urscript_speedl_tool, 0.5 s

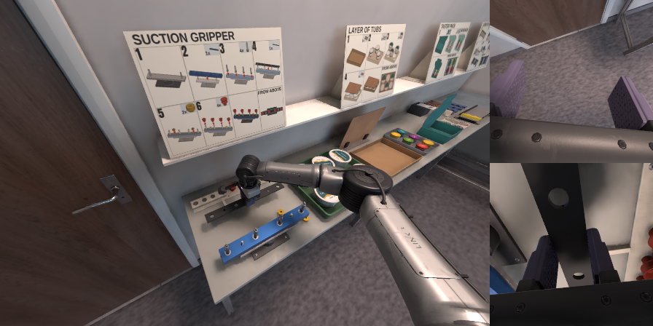R 12 560 405, -1 100 1, -47 -1 88, 35. L -472 270 -147, -21 79 58, 97 22 6, 94. Base. Head -24 42. Camera 639, 0 67 75, 100 0 0

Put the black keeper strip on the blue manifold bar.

speedl(in_tool([0.000, -0.144, -0.079, 0.00, 0.00, 0.00]), a=5) # right
rq_move(255) # right
speedl(in_tool([0.000, 0.000, 0.000, 0.00, 0.00, 0.00]), a=5) # left
rq_move(0) # left
set_base([0.000, 0.000, 0.000])
set_head([0.00, 0.00])
